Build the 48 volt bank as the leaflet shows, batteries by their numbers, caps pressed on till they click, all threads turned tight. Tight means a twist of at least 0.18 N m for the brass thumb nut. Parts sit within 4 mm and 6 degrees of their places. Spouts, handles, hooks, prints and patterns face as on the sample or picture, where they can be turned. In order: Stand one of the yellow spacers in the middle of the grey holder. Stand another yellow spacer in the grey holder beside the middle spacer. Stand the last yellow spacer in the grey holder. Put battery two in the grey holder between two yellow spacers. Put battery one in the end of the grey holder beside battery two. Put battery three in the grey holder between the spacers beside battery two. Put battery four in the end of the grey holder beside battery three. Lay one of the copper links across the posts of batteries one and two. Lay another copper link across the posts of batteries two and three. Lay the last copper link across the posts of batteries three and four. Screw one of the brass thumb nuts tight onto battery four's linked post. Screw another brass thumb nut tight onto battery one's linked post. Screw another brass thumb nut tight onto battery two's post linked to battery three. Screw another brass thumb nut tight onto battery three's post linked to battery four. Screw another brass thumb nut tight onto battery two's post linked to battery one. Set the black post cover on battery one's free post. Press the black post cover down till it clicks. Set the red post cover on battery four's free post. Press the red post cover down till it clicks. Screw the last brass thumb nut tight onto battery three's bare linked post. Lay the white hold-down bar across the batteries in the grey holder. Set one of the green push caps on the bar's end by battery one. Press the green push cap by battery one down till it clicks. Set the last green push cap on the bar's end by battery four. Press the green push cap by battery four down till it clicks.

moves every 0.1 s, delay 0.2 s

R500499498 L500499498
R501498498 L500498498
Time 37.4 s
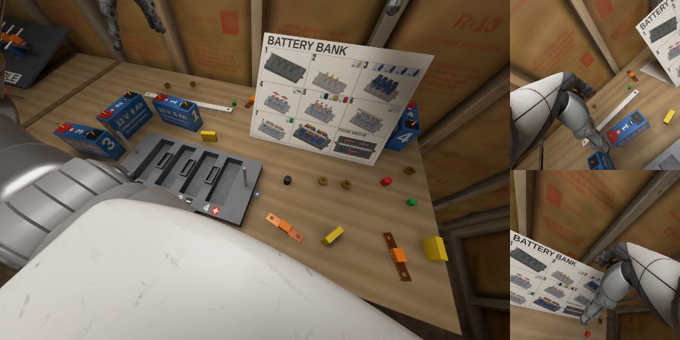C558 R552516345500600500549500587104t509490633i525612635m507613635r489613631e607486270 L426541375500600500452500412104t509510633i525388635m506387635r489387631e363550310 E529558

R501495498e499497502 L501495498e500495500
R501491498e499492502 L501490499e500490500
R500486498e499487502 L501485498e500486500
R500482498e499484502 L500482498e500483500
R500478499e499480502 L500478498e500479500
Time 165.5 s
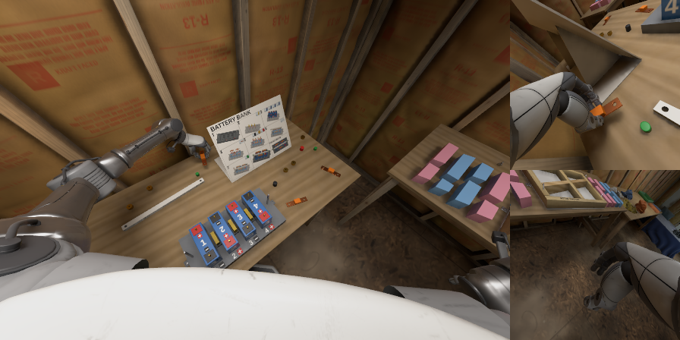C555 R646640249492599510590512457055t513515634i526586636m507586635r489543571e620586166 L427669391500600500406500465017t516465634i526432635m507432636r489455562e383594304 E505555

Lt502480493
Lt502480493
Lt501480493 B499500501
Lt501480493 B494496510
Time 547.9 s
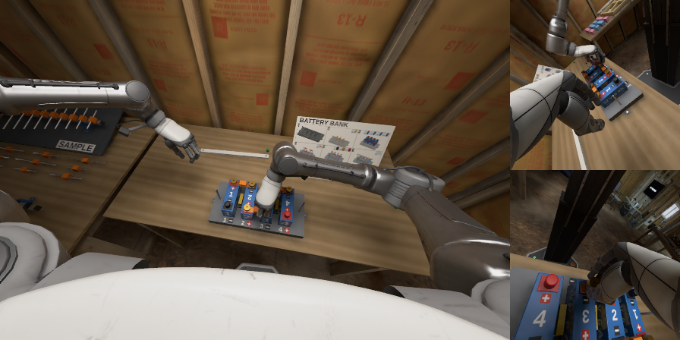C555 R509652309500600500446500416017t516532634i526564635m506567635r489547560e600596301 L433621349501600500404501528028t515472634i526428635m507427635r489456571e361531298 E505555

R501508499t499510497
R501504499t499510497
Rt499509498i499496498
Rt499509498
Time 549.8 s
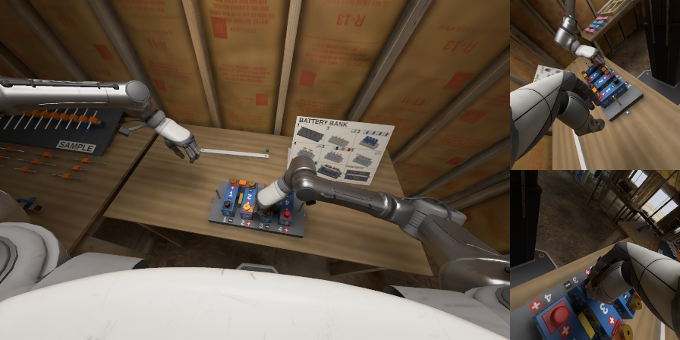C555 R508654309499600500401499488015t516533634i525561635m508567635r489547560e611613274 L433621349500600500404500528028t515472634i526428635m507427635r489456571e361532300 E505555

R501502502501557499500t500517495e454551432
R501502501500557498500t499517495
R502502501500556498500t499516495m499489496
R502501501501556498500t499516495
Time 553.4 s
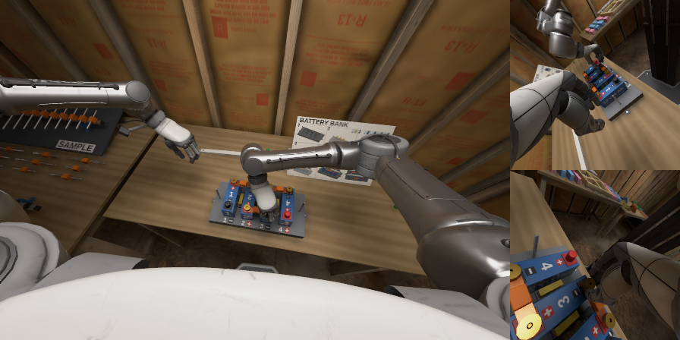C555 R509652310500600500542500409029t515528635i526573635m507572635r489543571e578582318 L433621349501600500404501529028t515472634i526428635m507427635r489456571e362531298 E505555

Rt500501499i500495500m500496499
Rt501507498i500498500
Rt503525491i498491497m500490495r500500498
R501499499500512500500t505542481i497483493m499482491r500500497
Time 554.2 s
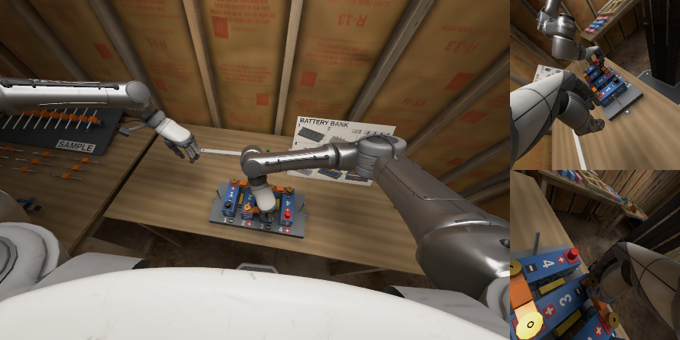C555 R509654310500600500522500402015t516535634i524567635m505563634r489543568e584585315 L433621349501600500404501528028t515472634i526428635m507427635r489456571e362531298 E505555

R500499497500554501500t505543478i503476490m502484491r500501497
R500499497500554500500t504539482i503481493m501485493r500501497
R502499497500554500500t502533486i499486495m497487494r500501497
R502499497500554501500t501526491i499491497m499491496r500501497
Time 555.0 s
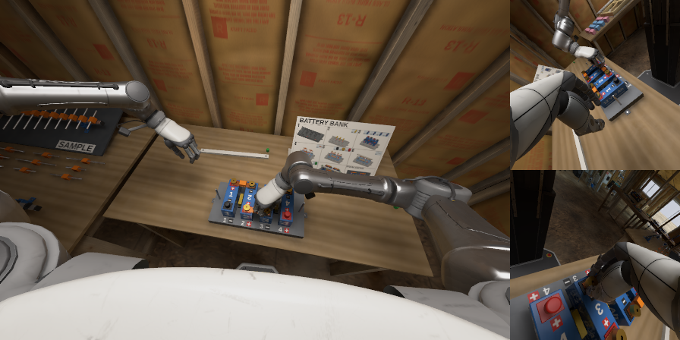C555 R508654310500600500403501474017t516534634i526567635m506565635r489545561e613601285 L433621349501600500404501528028t515472634i526428635m507427635r489456571e361531298 E505555

R500500497501555500500t501527490i498489496m500490495
R499499497501554500500t501530488i498487495m500488494
R499499497501554500500t502535485i498484494m499485493
R499499498501554500500t503538483i497483494m499484493
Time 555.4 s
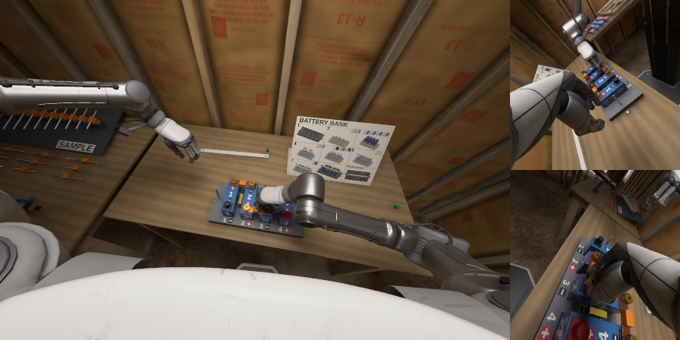C555 R509654310500600499413501549016t516534634i526567635m507565635r489546560e606623258 L433621349501600500404501528028t515472634i526428635m507427635r489456571e361531298 E505555

R499499498501554499500t503538482i497483493m499484492
R499499498501544499500t501520493i498491497m500492496
R499499498501526499500t500499500i501500500m501500500
R499499499501510500500m501501500
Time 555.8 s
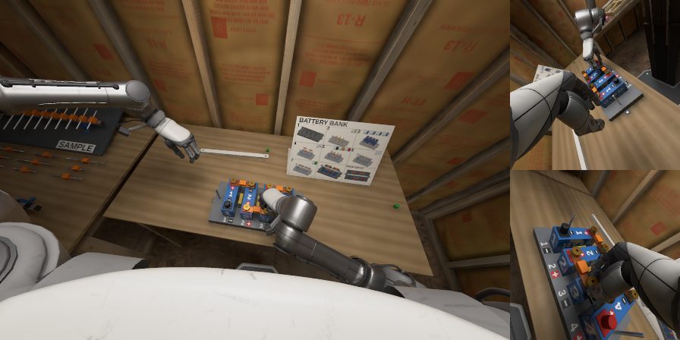C555 R509654310500600499470501595015t516535634i526567635m506565635r489546560e581638240 L433621349500600500404500528028t515472634i526428635m507427635r489456571e361531299 E505555

Rt500499500i500501500
R500499499500501500500m500501500
Rt500500499i499502500
Rt500497500i500504500m499504500
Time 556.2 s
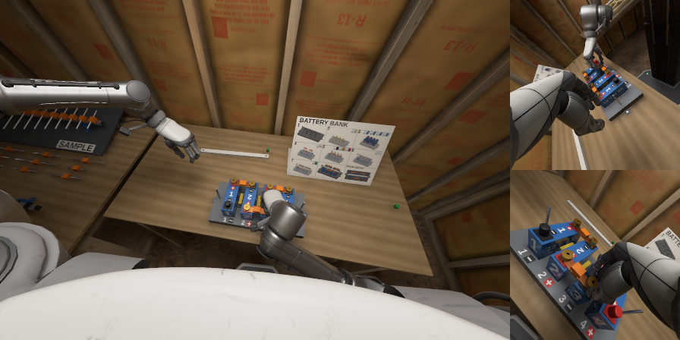C555 R509654310500600500484500599020t515531634i527568635m507566635r489546560e578639238 L433621349501600500404501528028t515472634i526428635m507427635r489456571e361532299 E505555

R500499499i500503500m500504499
Rt500498500i500501500
R501496499500495500500m500502500r500499504
R501489499500488500500i499500500r500499506
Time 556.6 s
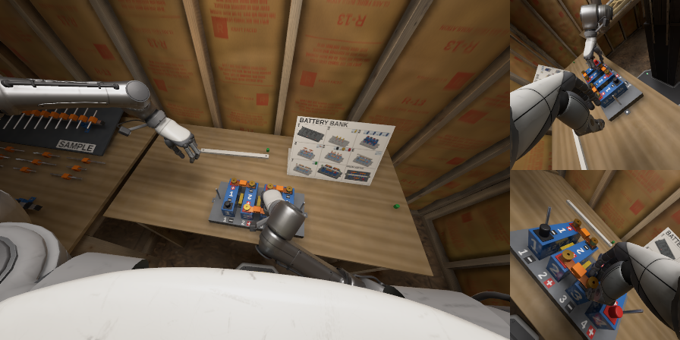C555 R509654310500600500485500599025t515529634i526572635m506570635r489546560e577640238 L433621349501600500404501528028t515472634i526428635m507427635r489456571e361531299 E505555

R501488499500475500500i500501500m500501501r500499506
R501493499500459500500r500499506e553477533
R502497499500448501500r500499505e566464545
R502499499500444501500r500499504
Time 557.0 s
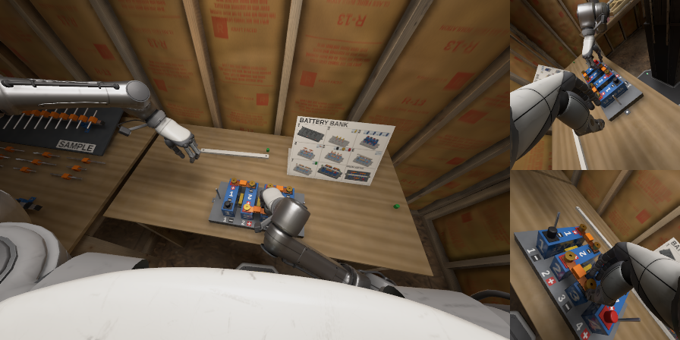C555 R508651310501600500460501592027t515529634i526572635m506572635r489545566e589635246 L433621349501600500404501528028t515472634i526428635m507427635r489456571e362531299 E505555

R502499499499444501500
R501498499499445501500
R500498499499445501500
R501498499499445501500e509443565
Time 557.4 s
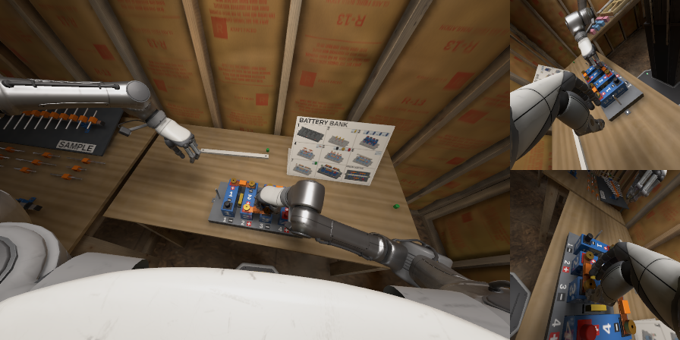C555 R508651310502600501407501536028t515529634i526572635m507572635r489544571e610615270 L433621349500600500404500528028t515472634i526428635m507427635r489456571e361532299 E505555

R501498500498445501500
R501498500498444501500e479459557
R500498499498444501500
R500498498499444500500
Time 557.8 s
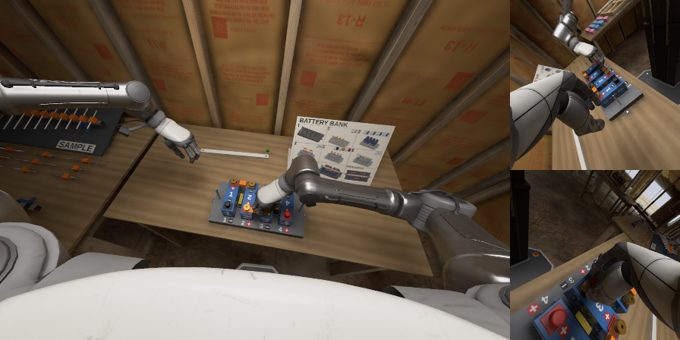C555 R509651310501600501409501458028t515529634i526572635m507572635r489544571e610595295 L433621349500600500404500528028t515472634i526428635m507427635r489456571e361531299 E505555

R500498499499444499500
R500499499499444499500
R500499499499444499500
R501499499500445499500
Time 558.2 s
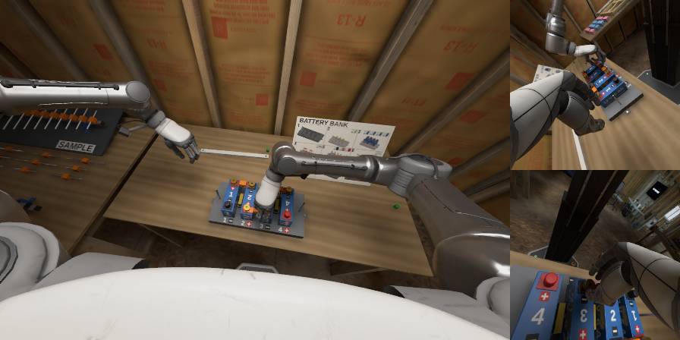C555 R509651310500600501457501410028t515529634i526572635m507572635r489544571e598588307 L433621349500600500404500529028t515472634i526428635m507427635r489456571e361531298 E505555

R501502499500452499500
R501508499500465499500e469494512
R501510499500480499500t500503500i499498500m500497500e479494508
R501507499500491500500t501504500i499496500m500495500e489496504
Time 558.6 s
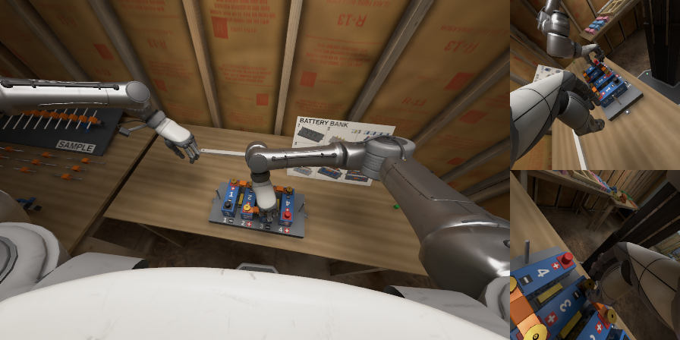C555 R509652310499600500537500407028t515529634i526572635m507572635r489544571e578582318 L433621349501600500404501528028t515472634i526428635m507427635r489456571e362531298 E505555

Rt501504500
Rt501504500i500497500m500496500
Rt500499500i500496500m500497500
Rt501509497i500496499m500496498
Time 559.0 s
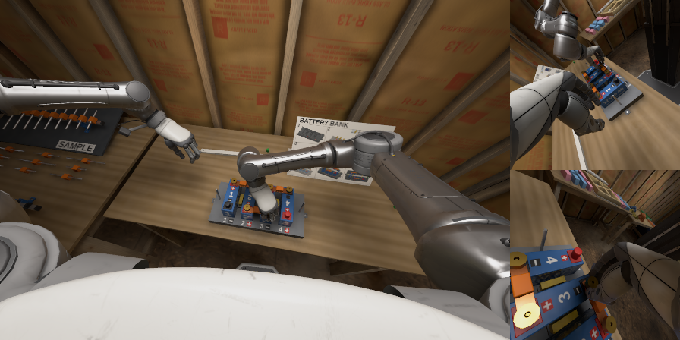C555 R509655310500600499549500413021t515532634i525569635m507568635r489544571e575581319 L433621349501600500404501528028t515472634i526428635m507427635r489456571e361531298 E505555

R501500498501512500500t503531488i498487495m499486493r500500497
R501500499501532500500t507548474i496478490m499478487
R502499499500547500500t508551470i496474488m499477487r500500497
R502499498499553501500t507550470i496473488r500500497
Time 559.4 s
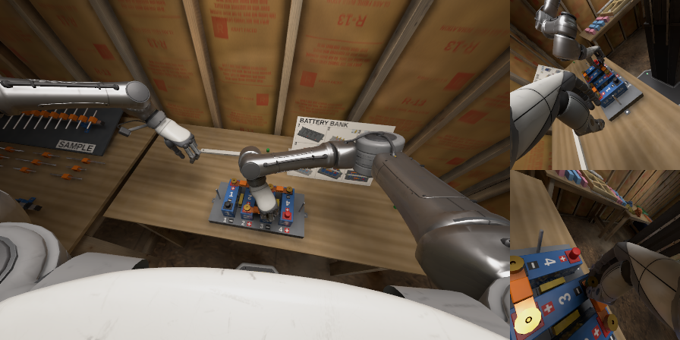C555 R509655310500600501538501407016t516534633i526567635m506564634r489544570e576581319 L433621349501600500404501528028t515472634i526428635m507427635r489456571e362531298 E505555

R501499496500554501500t507548471m503480489r500500497
R501499496500554500500t506547472r500500497
R501499497500553501500t505543476i493479491m501482490r500501497
R501499497500553501500t504537482i493484494m500485493r500501497
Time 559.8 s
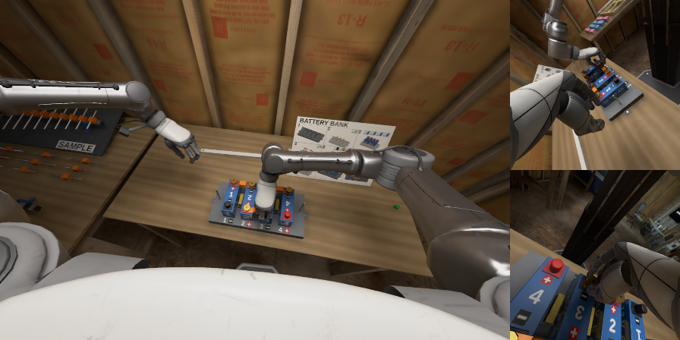C555 R508655310501600501456501410012t516535633i530564634m505563634r489544565e597588307 L433621349501600500404501528028t515472634i526428635m507427635r489456571e361531298 E505555

R502499496500554501500t503530487i494487495m499488494r500501497
R502499496500554501500t502523492i495489496m497491496r500501497
R500500497500554501500t501515496i497493498m500495498
R499500497500554501500t500513496i497494498m500496498r500501498
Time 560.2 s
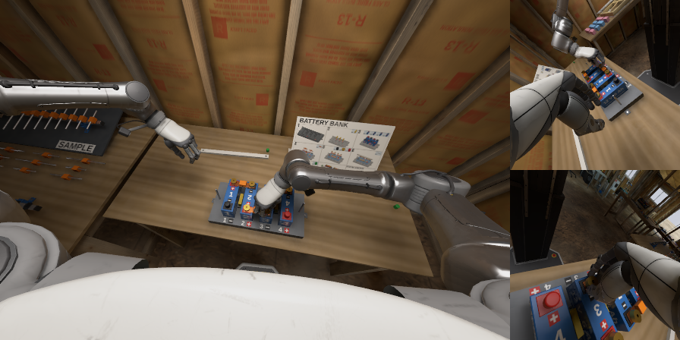C555 R509655310501600500410501457015t516535633i527567635m507564635r489545562e609593296 L433621349501600500404501528028t515472634i526428635m507427635r489456571e361531298 E505555

R499500497501554500500t501515495i498493497r500501499e492557434
R499500497501554500500t502521493i497489496m500493497
R499499497501554500500t503531487i497484494m500489495
R499499498501554500500t506544477i496478491m499482491r500500501
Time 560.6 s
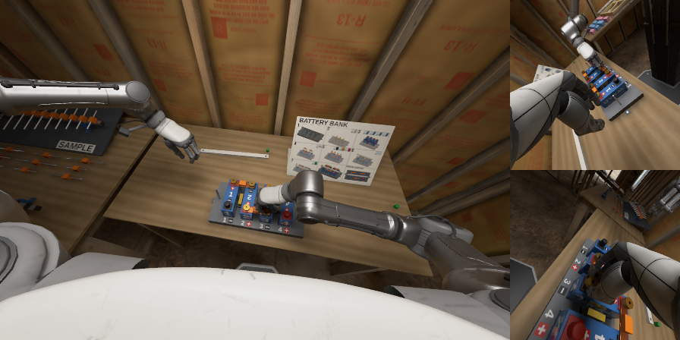C555 R508655310500600500405501531016t516534634i526567635m506564634r489546560e613611272 L433621349501600500404501528028t515472634i526428635m507427635r489456571e361531298 E505555

R499499498501554500500t506546474i496476489m499480489
R499499498501554500500t506546474
R499499499501544499500t502524491i496488496m501490496
R499499499501525499500t500499500i497500500m501500500r500500499
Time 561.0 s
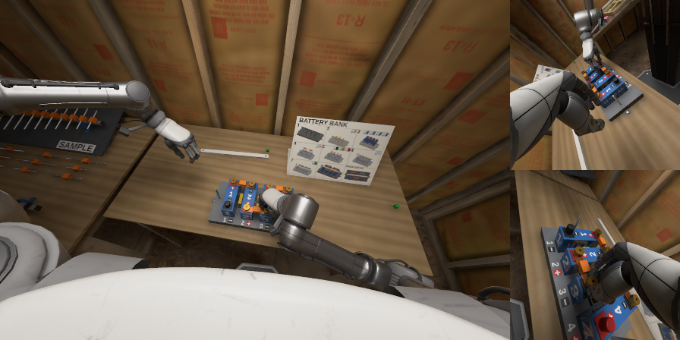C555 R509655310499600499462500593012t516536633i530565634m505564634r489546561e588636243 L433621349500600500404500528028t515472634i526428635m507427635r489456571e361532299 E505555

R500499499500510499500t500498500i498502500m500501500
Rt500499500i499501500
Rt500499500i499501500m500501500
Ri499501500
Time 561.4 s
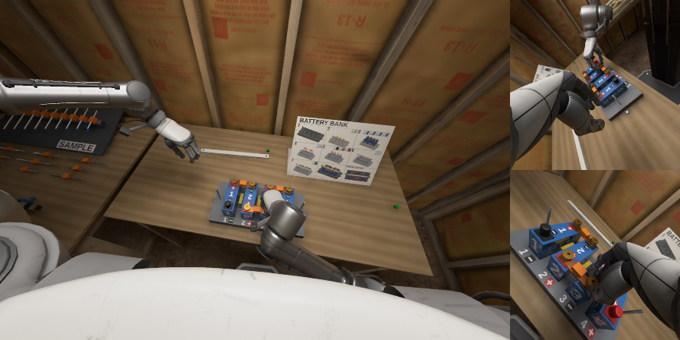C555 R509655310500600500485500599018t516533634i528568635m506565635r489546560e579639238 L433621349501600500404501528028t515472634i526428635m507427635r489456571e362532299 E505555

Rt500498500i499503500m500504500
Rt500497500i499503500
Rt500498500i499503500
R501495499500496500500i500501500m500502500r500499502
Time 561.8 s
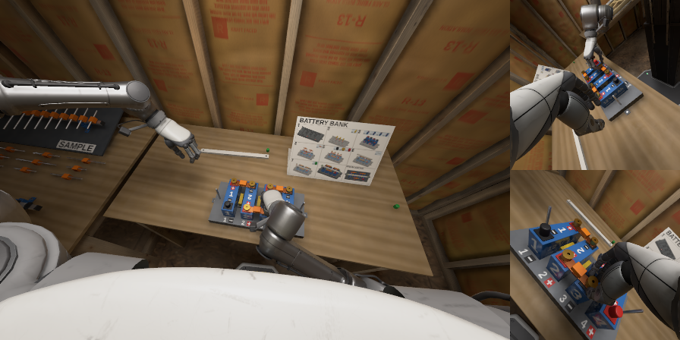C555 R509655310500600500485500599022t515531634i526571635m506568635r489546560e578639239 L433621349501600500404501528028t515472634i526428635m507427635r489456571e361532299 E505555

R501489499500488500500m501502500r500499506e515495515
R501488500500475500500t500499500m501502500r500499506e533488524
R501493500500459501500m501502501r500499506e553476534
R501497499500448501500t500499501r500499505
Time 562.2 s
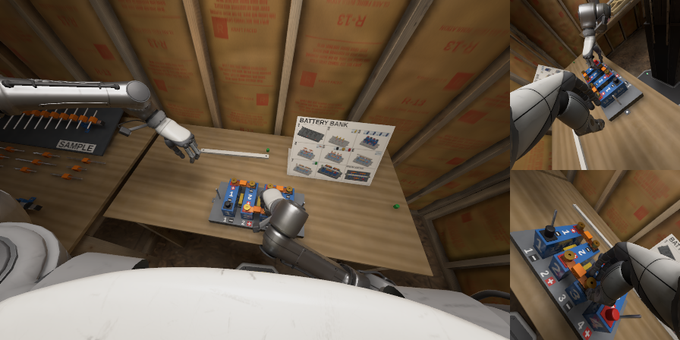C555 R509652310501600500467501594026t515530634i526572635m506571634r489545565e585637244 L433621349501600500404501528028t515472634i526428635m507427635r489456571e362532299 E505555

R502499499500444501500r500499505
R501499499499444501500r500499503
R501498499499445501500
R501498499499445501500
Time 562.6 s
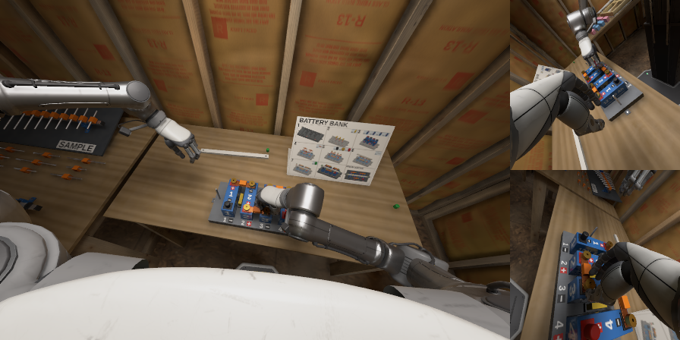C555 R508652310502600501416501554028t515529634i526572635m507572635r489544570e603626258 L433621349500600500404500528028t515472634i526428635m507427635r489456571e361532299 E505555

R501498499499445501500e508442565
R501498499498445501500
R500498499498444501500e478459557
R500498499499444501500
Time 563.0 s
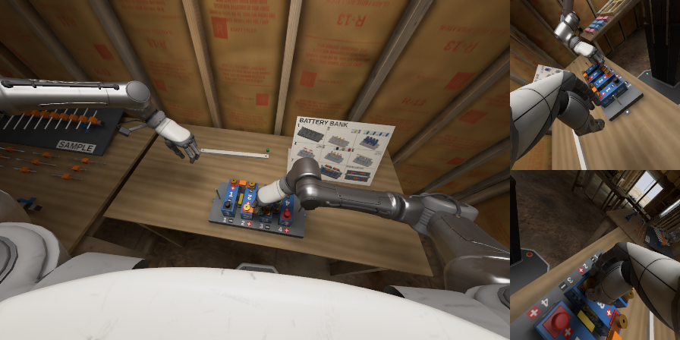C555 R509652310501600502403502477028t515529634i526572635m507572635r489543571e614602284 L433621349500600500404500528028t515472634i526428635m507427635r489456571e361532299 E505555

R500498499499444500500
R500498499499444499500
R500498499499444499500
R500499498499445499500
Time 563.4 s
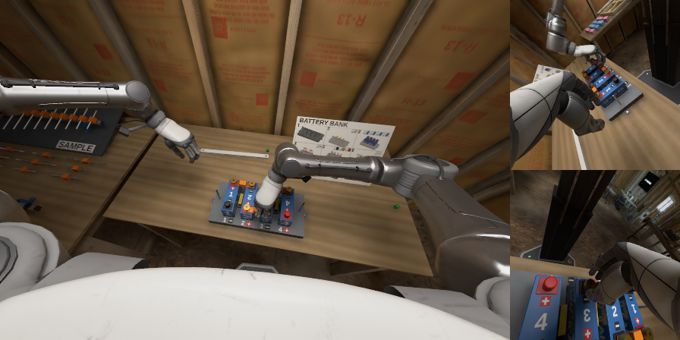C555 R509651310500600501449501414028t515529634i526572635m507572635r489543571e603588304 L433621349500600500404500529028t515472634i526428635m507427635r489456571e361531298 E505555

R500499498499444499500
R501502499500451499500
R501508499500465499500
R501510499500480499500t501504500i499498501m500496500
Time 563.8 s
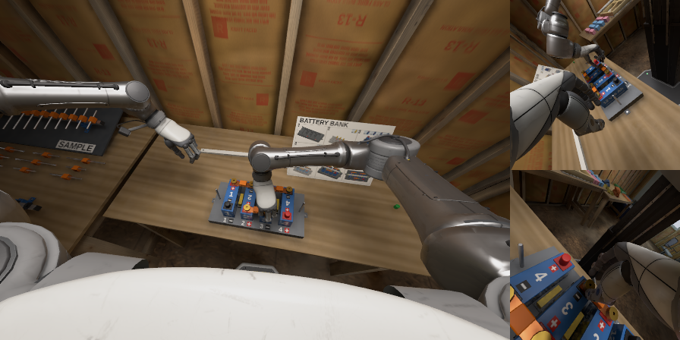C555 R509651310499600500532500405028t515529634i526572635m507572635r489543571e580581318 L433621349501600500404501528028t515472634i526428635m507427635r489456571e361531298 E505555

R501506499t501506500i499497501m500495500
R501502499t500501500i500496500m500495500
Rt500502500i500496500m500498500
Rt502516496i499493498m500495498r500500499
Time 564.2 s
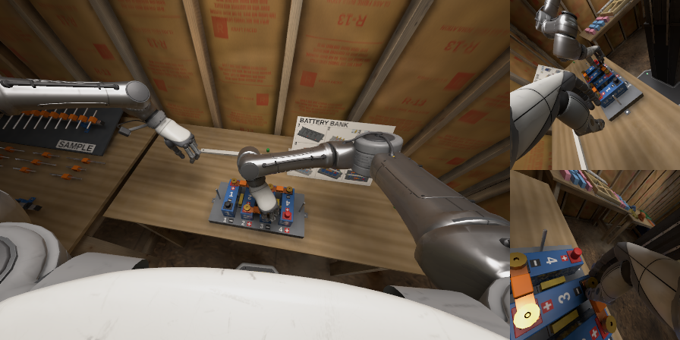C555 R509654310500600500548500412023t515530635i525570636m507569636r489543571e575582319 L433621349501600500404501528028t515472634i526428635m507427635r489456571e361531298 E505555

R501500498t504536485i497484494m499485492r500500497
R501500498500511500500t508552471i496477489m499477487
R501500497500531500500t507550472i497478490r500500497
R501499497500547501500t507550471i498476489m501477487r500500497
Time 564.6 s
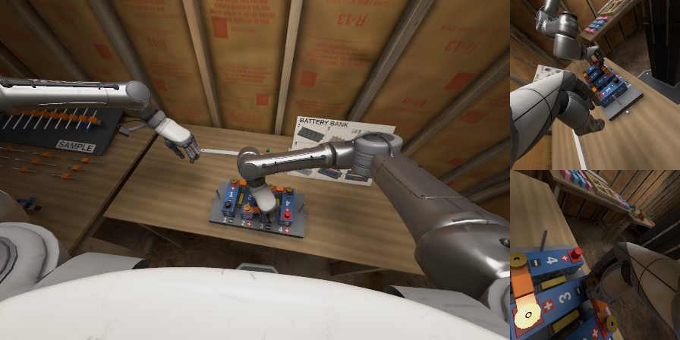C555 R509655310500600500543500410016t516534634i524565634m505566634r489543568e577582318 L433621349501600500404501528028t515472634i526428635m507427635r489456571e362531298 E505555

R501499496500553501500t506548473i498475489m505482491r500500497
R502499496500554500500t505543476i493479490m505486493r500501497
R503499496500554500500t504538481i489487494m504489494r500501497
R501499495500554501500t502529488i491490496m505491496r500501497
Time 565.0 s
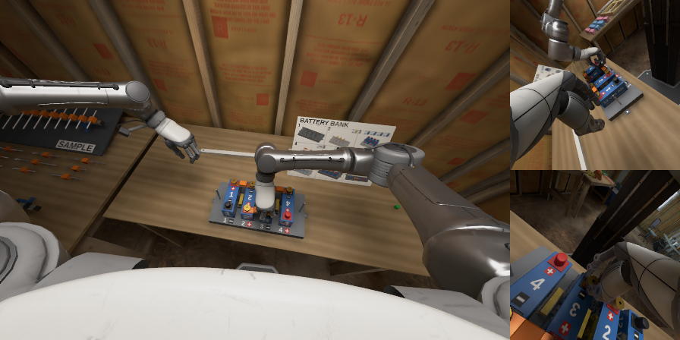C555 R509655310501600501474501403008t516537633i532561633m501561633r489544565e593587310 L433621348501600500404501528028t515472634i526428635m507427635r489456571e361531298 E505555

R500499495500554501500t500520493i494489496m502491496r500501497
R501499496500554501500t499512496i496493498m501495498r500501497
R500500497500554501500t499509497i497495498m501498499r500501498
R500500498500554501500t499508498i498496499m500499499r500501499
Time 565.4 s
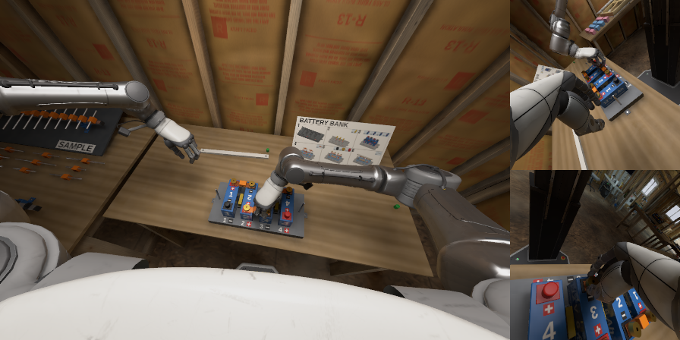C555 R508655310501600500415501448015t516534634i527566635m507565635r489545561e609594295 L433621349501600500404501528028t515472634i526428635m507427635r489456571e361531298 E505555

R500500498500555500500t500514496i498492498m500497498e506548439
R499501498500555500500t501524492i498487496m499492496r500500501
R499501498500555500500t503535484i497480492m499485492
R500500498501555499500t503536484m499485493
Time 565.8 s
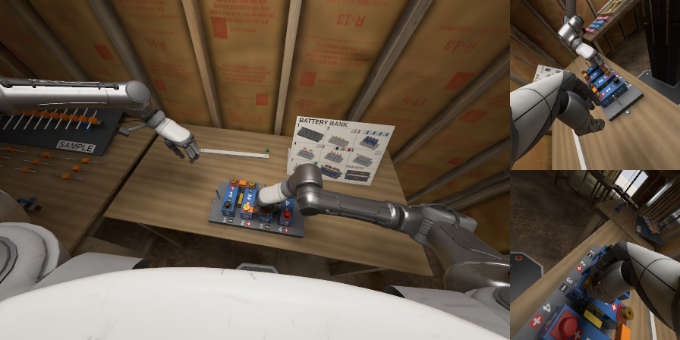C555 R508654310500600499402500522017t516534634i526567635m507566635r489546560e613612271 L433621349501600500404501528028t515472634i526428635m507427635r489456571e361531299 E505555

R500500498501555499500t503536484r500501500
R500500498501555500500t503535484i496483493
R499500499501554500500t503534485m499486493
R499499499501544499500t501518494i498491497m499493497
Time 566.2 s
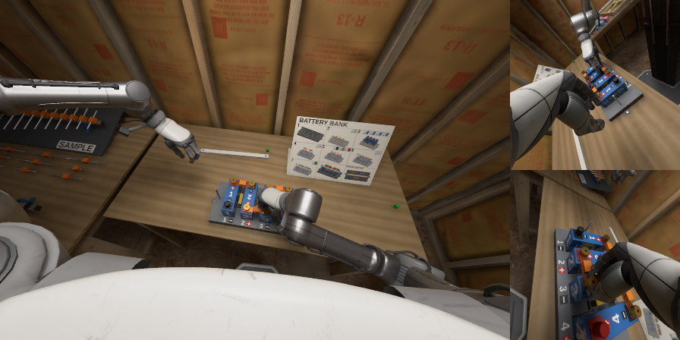C555 R509655310500600499437500578015t516534634i527566635m507565635r489546561e600628253 L433621349501600500404500528028t515472634i526428635m507427635r489456571e361531299 E505555

R500499499501526499500t500500501i501499500m500500501r500499500
Rt500499500i501499500m500501500
R500500499500503500500i501500500
R500500499500501500500t500500499m500501499
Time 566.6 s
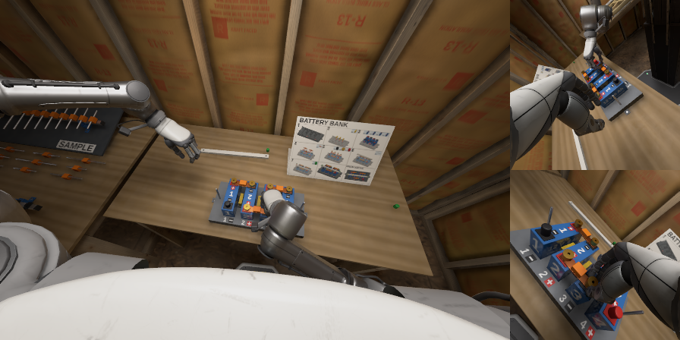C555 R509655310500600500484500599019t515532635i527567635m507566635r489546561e578639238 L433621349501600500404501528028t515472634i526428635m507427635r489456571e362532299 E505555

Ri500501500m500501500
Rt500497500i499505500m500505500r500500501
Rt499496500i499506500m500506500r500499505
Ri499504500m500505500r500499506
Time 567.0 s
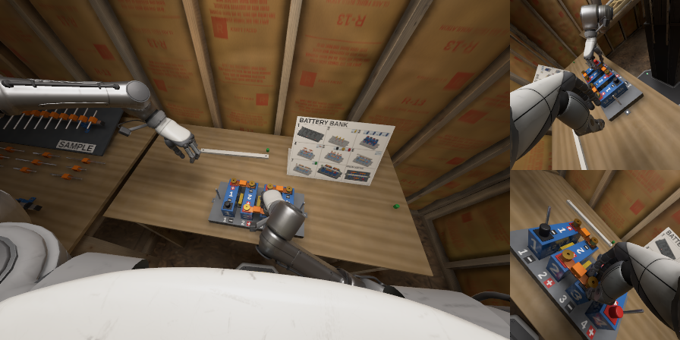C555 R509655310500600500485500599021t515531634i527568635m507568635r489546561e577640238 L433621349501600500404500528028t515472634i526428635m507427635r489456571e361532299 E505555

R501496499500496500500t500499500i499501500m500502500r500499506
R502489499500488500500t500501500r500499505
R502488499500474500500r500499504
R501493499500459500500r500499503e553477535
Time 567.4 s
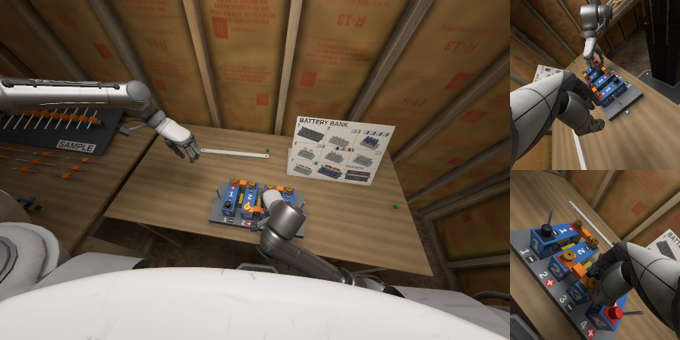C555 R509654310500600500481500598030t515528634i526573635m507573635r489545567e578639238 L433621349501600500404501528028t515472634i526428635m507427635r489456571e362532299 E505555

R501497499500449500500
R502498499500445501500
R502499499499444501500
R501499499499444501500
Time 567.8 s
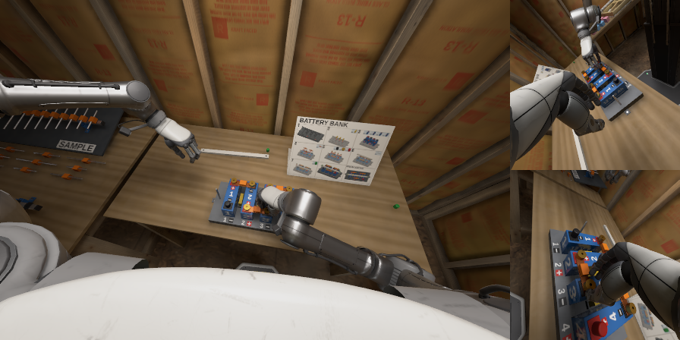C555 R508652310502600501428501570028t515529634i526573635m507573635r489543571e596631251 L433621349501600500404500528028t515472634i526428635m507427635r489456571e361532299 E505555

R501498499499445501500
R501498499498445501500e509443566
R501498499498445501500
R500498500498444501500e478460557
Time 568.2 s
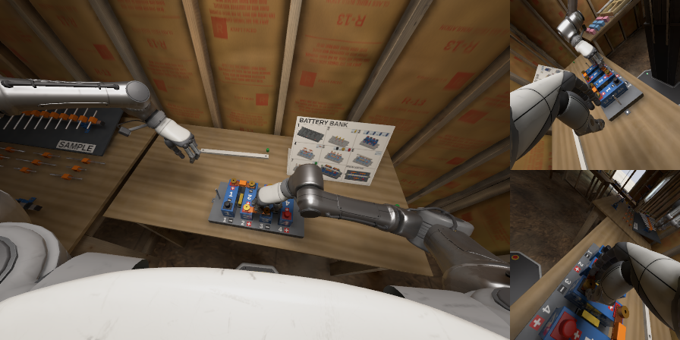C555 R508652310501600501401502487028t515529634i526573635m507573635r489543571e613603283 L433621349500600500404500528028t515472634i526428635m507427635r489456571e361531299 E505555

R500498500499444500500
R500498499499444500500
R500499498499444500500
R500499498499445499500
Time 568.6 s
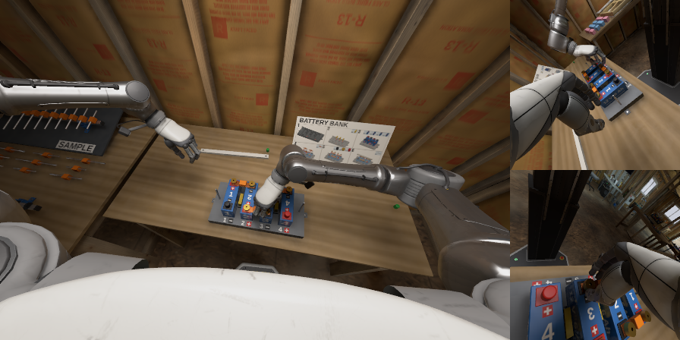C555 R508651310500600501440501420028t515529634i526573635m507573635r489543571e602589304 L433621349500600500404500529028t515472634i526428635m507427635r489456571e361531298 E505555

R501499499499445499500
R501499499500444499500
R501502499500451499500
R501508499500465499500
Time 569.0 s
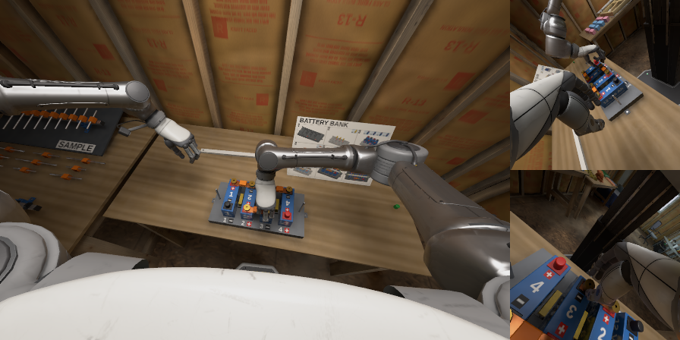C555 R509651310499600500505500400028t515529634i526573635m507573635r489543571e589585313 L433621349500600500404500528028t515472634i526428635m507427635r489456571e361531298 E505555

R501510499500480499500t501503500i500497500m500497500
R501507499501491499500t501505500i500496500m500496500
Ri500496500m500496500
Rt500499500i500496500m500496500
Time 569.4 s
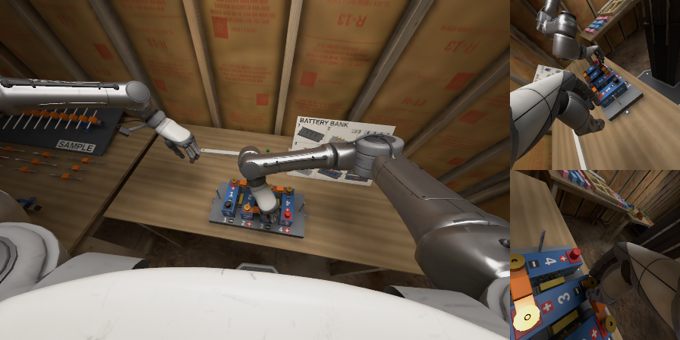C555 R509655310500600500548500412024t515531634i526570635m507571635r489543571e576583318 L433621349501600500404501528028t515472634i526428635m507427635r489456571e361531298 E505555

Ri500496500m500496500
Rt501516496i499494498m499494498r500500499
R501499499500512500500t504537485i497485494m499485493r500500497
R501500499500532500500t508552471i496476489m498477487
R501500498500547501500t507551469i496474488m499477487r500500497
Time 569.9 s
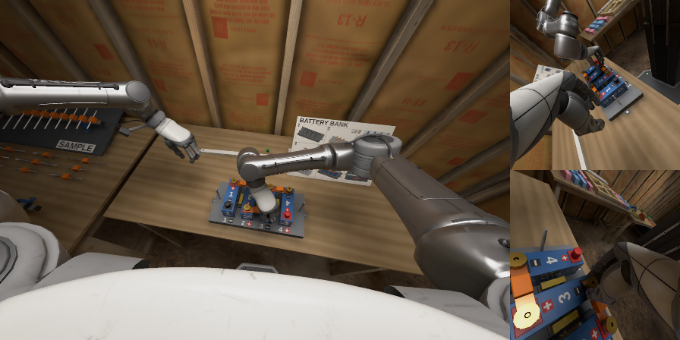C555 R509655310500600500549500413020t515531634i526567635m507567635r489543571e575583318 L433621349501600500404501529028t515472634i526428635m507427635r489456571e361531298 E505555

R502499498500553501500t507551469i495473487m497476486r500500497
R502499498500554501500t507548473i495474489m496477488r500500497
R500499497500554501500t506544476i499474489m500480490r500500497e544512472
R501499497500554501500t504540480i497480492m499483491r500501497
